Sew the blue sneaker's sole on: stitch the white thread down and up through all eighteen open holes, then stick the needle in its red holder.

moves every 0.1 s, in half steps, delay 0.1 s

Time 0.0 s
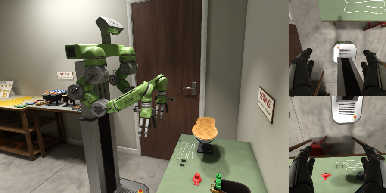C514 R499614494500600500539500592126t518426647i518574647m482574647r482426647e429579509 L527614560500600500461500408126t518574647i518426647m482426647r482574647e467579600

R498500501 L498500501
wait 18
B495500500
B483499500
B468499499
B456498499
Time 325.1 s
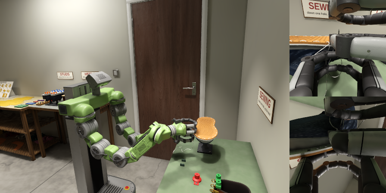C514 R567605488589500545455500589000t518493629i518506630m482506630r482494629e458653489 L567624487586501449449499414000t518506630i518494630m482494630r482506630e472667568

hold
R496498500
Li500504498m500504498r500496498
Lt500502500i500500499m500500499r500501499
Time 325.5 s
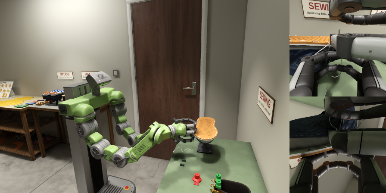C514 R566605488589500545455500589000t518493630i518506631m482506630r482494630e457654488 L567624487586500449449499414000t518506630i518494630m482494630r482506630e472667568

Lt500506500i500495500m500494500r500506500
Lt500508501i500492501m500492501r500507501
Li500493501
hold
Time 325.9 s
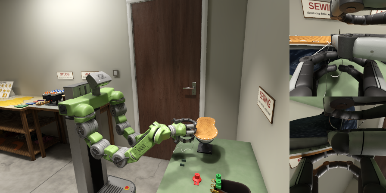C514 R566605488589500545455500589000t518493630i518505631m482506630r482494630e457654488 L567624487586500449449499414010t518513631i518487631m482487631r482512630e472667568

hold
Lr500501500
R497496503 L495498504t500504500i500496500m500496500r500505500
R497494503 L488498508t500505500i500495500m500495500r500505500
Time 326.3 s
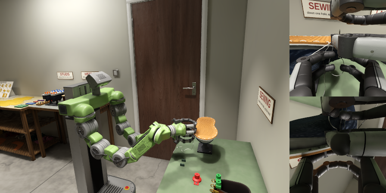C514 R566605488589500545455500589000t518493630i518505631m482506630r482494630e457653488 L566624487586500449449499414014t518515631i518485631m482485631r482515631e472667568

R499486503 L476498520r500504500
R499474503 L465498538
R497460503 L456496558r500501500
R496450502500502500500 L453498574
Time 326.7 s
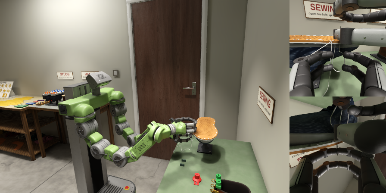C514 R566600488589500545455500589000t518493630i518505631m482506630r482494630e459650488 L560624494586500449449499414022t518519631i518481631m482481631r482519631e467671573

R488450492508512503500 L455498580
R471460480524526509500 L464498569
R450474463541544512500 L473498552
R432486448557564514500 L485498529
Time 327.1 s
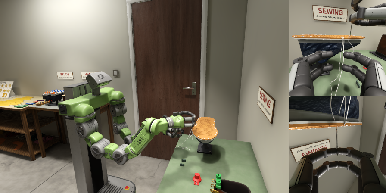C514 R561592483596500527473482595000t518493630i518505631m482506630r482494630e456651489 L552624509586500449449499414022t518519631i518481631m482481631r482519631e461677583

R420492436570576508500 L494500511
R414494432577580495500 L498500505
R416494431577580485500
R418494432572580476500
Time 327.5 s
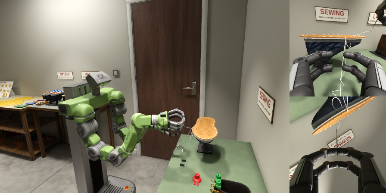C514 R543591466596499471521434572000t518493630i518505631m482506630r482494630e448658500 L551624510586500449449499414022t518519631i518481631m482481631r482519631e461677584

R420492436560574472500
R425486442543562474500 L499498498
R431480450528546479500 L496494495505502496500
R434476458514532487500 L491490491516506491500
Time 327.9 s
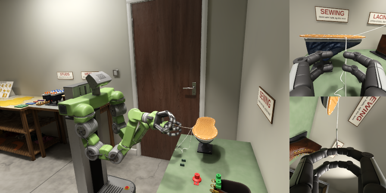C514 R529589454576500435530411535000t518493630i518505631m482506630r482494630e448657505 L551624510586500449449500414022t518519631i518481631m482481631r482519631e461677583

R431468455505522496500 L488482483524508485500
R424458445502514499500 L482476475532510479500
R416452433502508499500 L480472470537512474500
R408446424 L480472470538514472500
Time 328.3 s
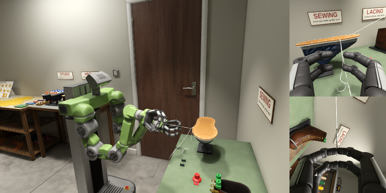C514 R511580440566500425531409527000t518493630i518505631m482506630r482494630e446652498 L548619504582500443445527421022t518519631i518481631m482481631r482519631e462674581

R402442420 L480472470538514472500
R400442421 L480470470538512472500
R400440421 L480470472537512470500
R402440420 L480474472536514468500
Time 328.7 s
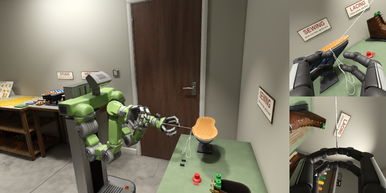C514 R493569425565500424531409526000t518493630i518505631m482506630r482494630e436642482 L544614498577500436447556436022t518519631i518481631m482481631r482519631e464671578

R401440418 L482474471534514469500
R399440419 L482472471533512467500
R400442421 L480470472533512467500
R400440421 L482472471532512468500
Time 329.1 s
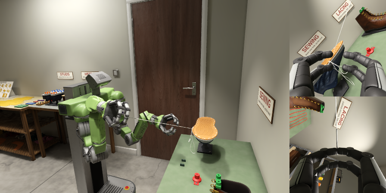C514 R469556404566501425531409526000t518493630i518505631m482506630r482494630e420630468 L540608490570500429461584462022t518519631i518481631m482481631r482519631e465667574

R399440419e431446422 L491476467526512470500
R400440421 L506484460519508478500
R405442423 L520490453511506486500
R413448430 L532494450
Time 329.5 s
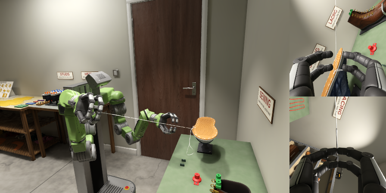C514 R448543386566501425531409526000t518493630i518505631m482506630r482494630e404616455 L541604480565500424474594478022t518519631i518481631m482481631r482519631e469662569

R425454442 L536496455
R440462455 L532498463
R455472468 L521500475
R468480477 L512500488
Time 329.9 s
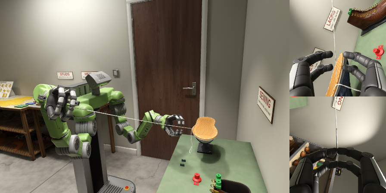C514 R435535375566501425531409526000t518493630i518505631m482506630r482494630e394606452 L547604472565500424474594478022t518519631i518481631m482481631r482519631e473657564

R478486486 L505498497
R485490491
R490492498 L499498503
hold
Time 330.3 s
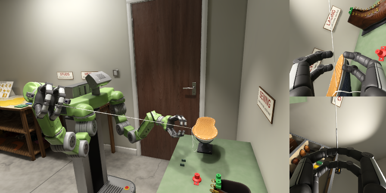C514 R431533372565500424531409526000t518493630i518505631m482506630r482494630e392603451 L548604471565500424474594478022t518519631i518481631m482481631r482519631e473657564

hold
hold
hold
hold
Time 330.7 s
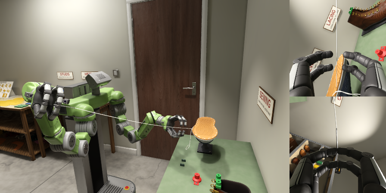C514 R431533372565500424531409526000t518493630i518505631m482506630r482494630e392603451 L548604471565500424474594478022t518519631i518481631m482481631r482519631e473657564

R500498504
hold
hold
hold
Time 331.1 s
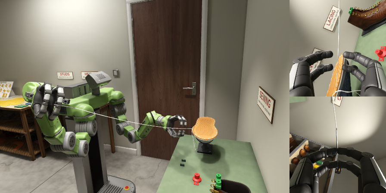C514 R432533372565500424531409526000t518493630i518505631m482506630r482494630e392603451 L548604471565500424474594478022t518519631i518481631m482481631r482519631e473657564

hold
hold
hold
hold
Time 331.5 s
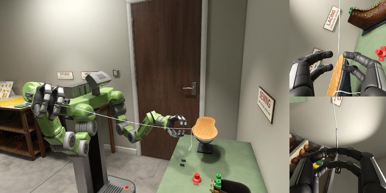C514 R432533372565500424531409526000t518493630i518505631m482506630r482494630e392603451 L548604471565500424474594478022t518519631i518481631m482481631r482519631e473657564

hold
hold
hold
hold
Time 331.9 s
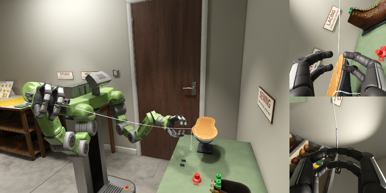C514 R432533372565500424531409526000t518493630i518505631m482506630r482494630e392603451 L548604471565500424474594478022t518519631i518481631m482481631r482519631e473657564

hold
hold
hold
hold
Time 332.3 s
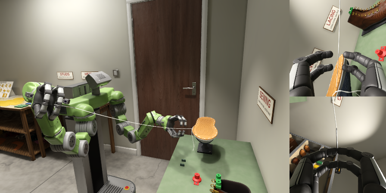C514 R432533372565500424531409526000t518493630i518505631m482506630r482494630e392603451 L548604471565500424474594478022t518519631i518481631m482481631r482519631e473657564

hold
hold
hold
hold
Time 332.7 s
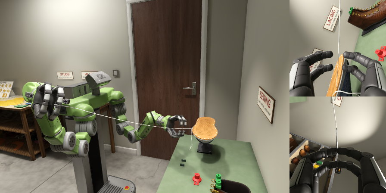C514 R432533372565500424531409526000t518493630i518505631m482506630r482494630e392603451 L548604471565500424474594478022t518519631i518481631m482481631r482519631e473657564

hold
hold
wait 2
Lt500496500i500503500m500503500r500497500
Lt500494500i500505500m500505500r500495500
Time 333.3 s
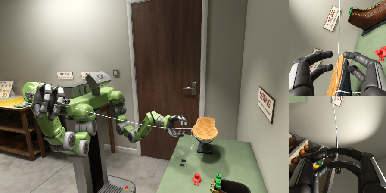C514 R432533372565500424531409526000t518493630i518505631m482506630r482494630e392603451 L548604471565500424474594478018t518517631i518483631m482483631r482517631e473657564

Li500505500m500505500r500495500
Lt500496500i500505500m500505500r500495500
Li500505500m500505500r500495500
Lt500497500i500505500m500505500r500495500
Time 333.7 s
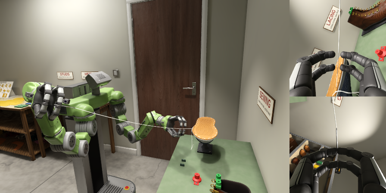C514 R432533372565500424531409526000t518493630i518505631m482506630r482494630e392603451 L548604471565500424474594478007t518512631i518489631m482489631r482511631e473657564

Lt500496500i500505500m500505500r500495500
Lt500496500i500505500m500505500r500495500
Lt500496500i500505500m500505500r500495500
Lt500496500i500505500m500505500r500495500
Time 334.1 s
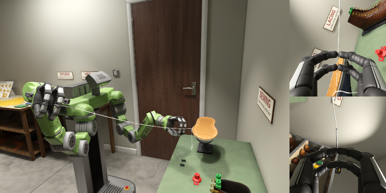C514 R432533372565500424531409526000t518493630i518505631m482506630r482494630e392603451 L548604471565500424474594478000t518508631i518494631m482493631r482507631e473657564

Lt501495499i500506499m500506499r500494499
Lt501495499r500494499
Lt500497499i500503499m500503498r500498498
Lt500497497i500506496m500507495r500494495
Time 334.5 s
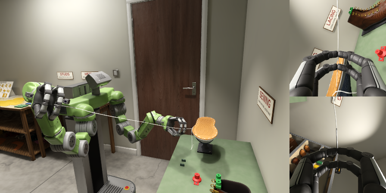C514 R432533372565500424531409526000t518493630i518505631m482506630r482494630e392603451 L548604471565500424474594478000t519506632i518495633m482494633r482506633e473657564

R501498506 Lt500495496i500509494m500509494r500491494
R510504517505498496500
R521514532508496490500 L500494504496500502500i500508495
R541528556516490482500 L500480515483500512500
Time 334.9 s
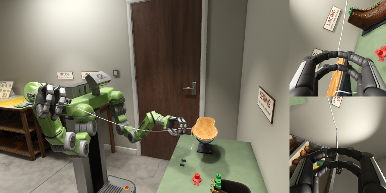C514 R435536377567500426525406523000t518493630i518505631m482506630r482494630e394606452 L548603471565499424473593475000t519506632i518495632m482494632r482506632e473657564

R557540577524486476500 L501464526467500524500
R568546590529484471500 L502442539446504536500
R573548596531484471500 L503426549430508545500
R576550599533482472500 L503418558424512550500
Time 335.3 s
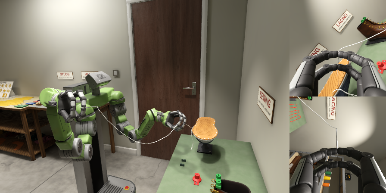C514 R448545393574500432506400507000t518493630i518505631m482506630r482494630e400619458 L549592478564488424451570447000t519506631i518495632m482494632r482506632e475656566

R576550599534480473500 L504414562426514549500
R574552598534480473500 L507414567433512542500
R573552596537482474500 L508414575441508534500
R575552596537482476500 L512416585449504528500
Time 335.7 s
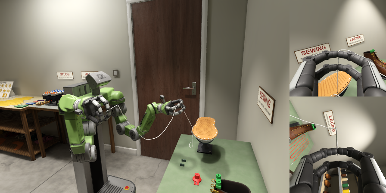C514 R465556414582500442486403481000t518493630i518505631m482506630r482494630e409631468 L550574492565471429431519430000t519506631i518495632m482494632r482506632e478653570

R575552597537480476500 L514416588455502521500
R576552599538480478500 L511412587461500516500
R575552597539482480500 L507408583468500512500
R573552596540482482500 L497408570477500508500
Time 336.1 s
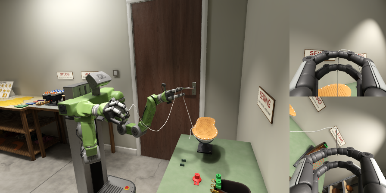C514 R481568435588500453474416452000t518493630i518505631m482506630r482494630e417643481 L553555511568461438430489430000t519506631i518495632m482494632r482506632e482647573

R575552596540480482500 L489412558487500506500
R575550596538480482500 L485420544
R575552596539482484500 L484426536
R574552598542482485500 L485434533
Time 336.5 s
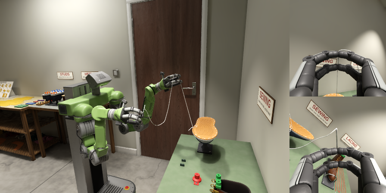C514 R498580455594500465472438427000t518493630i518505631m482506630r482494630e423653494 L551538520569459441430483430000t519506631i518495632m482494632r482506632e486635574

R573552596542482487500 L486438531
R575552596542482490500 L486438531
R575552596542482490500 L485440529
R575550596542482490500e501518526 L485440529e531456495
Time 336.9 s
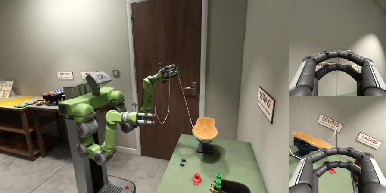C514 R516592479598500478479470407000t518493630i518505631m482506630r482494630e425660506 L548523527569459441430483430000t519506631i518495632m482494632r482506632e488624576

R571550593542482492500 L487440528
R565548585539484493500 L487442528
R555540572531486495500 L488446526
R536526550521490497500 L487450524
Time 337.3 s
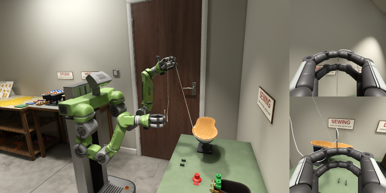C514 R530602496599500489489497401000t518493630i518505631m482506630r482494630e425665513 L546511533569459441430483430000t519506631i518495632m482494632r482506632e492614576

R516512526512494497500 L487458519
R505504511 L491470513
Rt500504498i500496498 L490478511
L490484511
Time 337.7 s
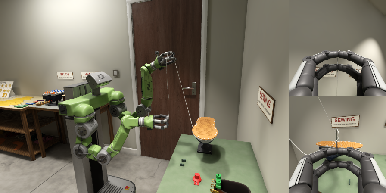C514 R532603498600500491491500400000t518493630i518506631m482506630r482494630e425666514 L546507534570460440430483430000t519506631i518495632m482494632r482506632e492608578

hold
hold
hold
hold
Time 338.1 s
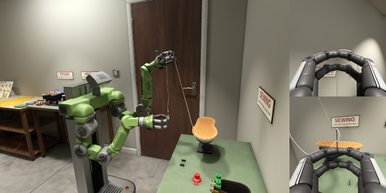C514 R532603498600500491491500400000t518493630i518506631m482506630r482494630e425666514 L546507534570460440430483430000t519506631i518495632m482494632r482506632e492607578

hold
R496498502
hold
R495498503
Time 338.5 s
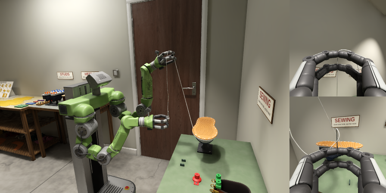C514 R531603498600500491491500400000t518493630i518506631m482506630r482494630e425666514 L546507534570460440430483430000t519506631i518495632m482494632r482506632e492607578

R495496503500500500500
hold
hold
hold
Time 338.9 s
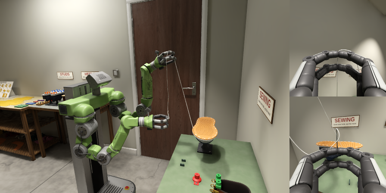C514 R531603497600500491491500400000t518493630i518506631m482506630r482494630e425666514 L546507534570460440430483430000t519506631i518495632m482494632r482506632e492607578

hold
hold
hold
hold
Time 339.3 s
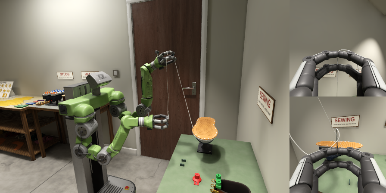C514 R531603497600500491491500400000t518493630i518506631m482506630r482494630e425666514 L546507534570460440430483430000t519506631i518495632m482494632r482506632e492607578

hold
hold
hold
hold
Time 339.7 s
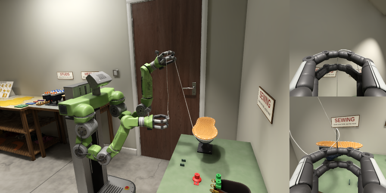C514 R531603497600500491491500400000t518493630i518506631m482506630r482494630e425666514 L546507534570460440430483430000t519506631i518495632m482494632r482506632e492607578

hold
hold
hold
hold
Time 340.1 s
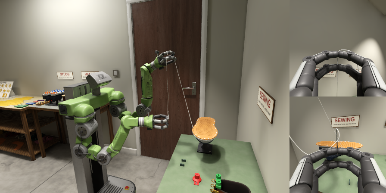C514 R531603497600500491491500400000t518493630i518506631m482506630r482494630e425666514 L546507534570460440430483430000t519506631i518495632m482494632r482506632e492607578

hold
hold
L489506514503500503500
L488528521512500508500
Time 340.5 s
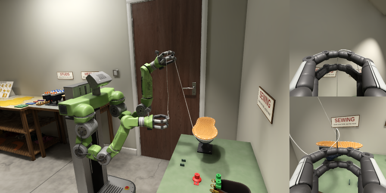C514 R531603497600500491491500400000t518493630i518506631m482506630r482494630e425666514 L545508535570461440431483430000t519506631i518495632m482494632r482506632e492608578

L489560529524498513500
L493590534534498522500
L499612536541498527500
L501620535545500530500
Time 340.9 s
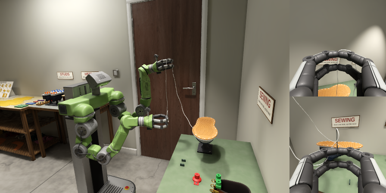C514 R531603498600500491491500400000t518493630i518506631m482506630r482494630e425666514 L544530542575490435434491425000t519506631i518495632m482494632r482506632e490612586

L498622534545500532500e491510537
L497618532545502532500e499510527
L500614524543502531500
Rt500503498i500494497 L502610514543502531500e492504510
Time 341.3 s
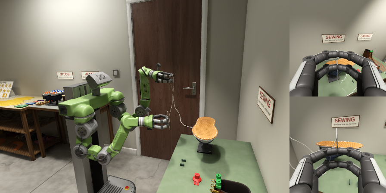C514 R531603498600500491491500400000t518493630i518506631m482506630r482494630e426666514 L544557548572527437434500425000t519506631i518495632m482494632r482506632e488615592

L503604505540504530500e495500498
L504600500538504531500e489498496
L505594497536504530500t500500498i500503497m500503497r500497497e482496495
R501500502 L504588498533504529500t500508499i500493498m500493498r500507498
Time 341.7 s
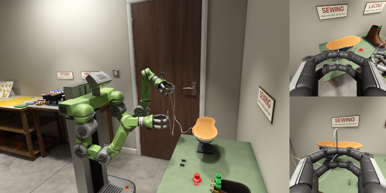C514 R531603498600500491491500400000t518493631i518505631m482506630r482494630e425665514 L545576549563554444432505427000t519506631i518495632m482494632r482506632e486616592

R515506509 L503570501526504523500t500513500i500486499m500487499r500513499
R536514516 L501550502516506517500t500512500i500485500m500486499r500514499
R561524527 L502532508507506506500m500491500r500509500
R574528532 L500518515497508497500t500496500i500502500m500502500r500498500
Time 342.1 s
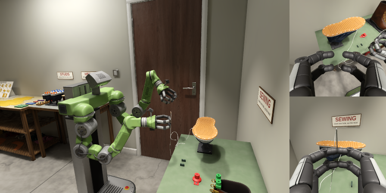C514 R541607502600500491491500400000t518493631i518505631m482506630r482494630e428665516 L545589550554568450428506431023t519520631i518481631m482481630r482519630e482616593

R564524530 L500502520477512484500
R546518523 L498492519461518472500
R525510515 L495494494452520467500
R509502505 L494502459450522468500r500499500
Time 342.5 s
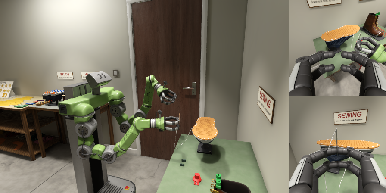C514 R550611506600500491491500400000t518493631i518505631m482506630r482494630e433665517 L545588549557538427420503440012t519514631i518486630m482486631r482515630e486634600

L494512419454522473500
L494520395459520477500
L497520387465516481500
L499518393471514485500
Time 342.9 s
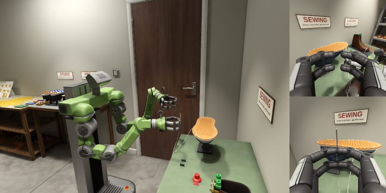C514 R550611506600500491491500400000t518493631i518505631m482506630r482494630e434665517 L545591528550508414413501450012t519514631i518486630m482486631r482514630e484655595

L502512409481510491500
L507506424489506496500
L507500444
L503500463
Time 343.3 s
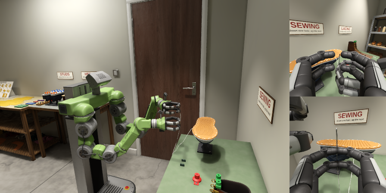C514 R550611506600500491491500400000t518493631i518505631m482506630r482494630e434665517 L546592514546500411411500454012t519514631i518486630m482486631r482514630e483659587

L501500482
hold
L498498501
hold
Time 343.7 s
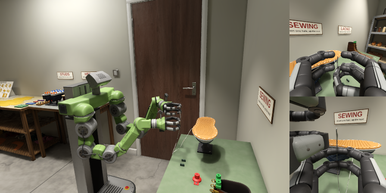C514 R550611506600500491491500400000t518493631i518505631m482506630r482494630e434665517 L547592512546500411411500454012t519514631i518486630m482486631r482514630e483658586

hold
hold
hold
R499500498 L497498499
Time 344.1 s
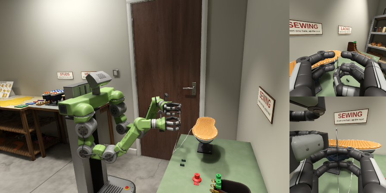C514 R550611506600500491491500400000t518493631i518505631m482506630r482494630e434665517 L547592512546500411411500454012t519514631i518486630m482486631r482514630e483658586

Le517514488
Le517514488
hold
hold
